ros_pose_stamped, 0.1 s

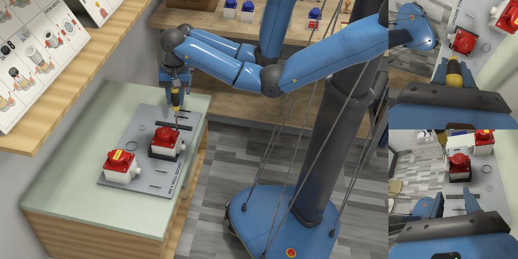R 412 -315 163, 43 64 -64, 83 -55 0, 47. L 487 -192 235, 0 0 -100, 86 -51 0, 30. Base. Camera 868 694 1025, -33 -64 -69, -89 46 -1
right_pose: {position: {x: 0.4124, y: -0.3146, z: 0.1633}, orientation: {x: -0.798, y: -0.428, z: -0.374, w: 0.200}}
right_gripper: {position: 0.0475}
left_pose: {position: {x: 0.4874, y: -0.1920, z: 0.2345}, orientation: {x: 0.868, y: 0.496, z: 0.001, w: 0.001}}
left_gripper: {position: 0.0301}
base: {forward: 0.0000, left: 0.0000, turn_left: 0.000}

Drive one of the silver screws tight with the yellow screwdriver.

right_pose: {position: {x: 0.4124, y: -0.3147, z: 0.1631}, orientation: {x: -0.798, y: -0.428, z: -0.374, w: 0.200}}
left_pose: {position: {x: 0.4864, y: -0.1916, z: 0.2352}, orientation: {x: 0.731, y: 0.682, z: -0.003, w: 0.001}}
left_gripper: {position: 0.0000}
base: {forward: -0.0001, left: 0.0001, turn_left: 0.000}
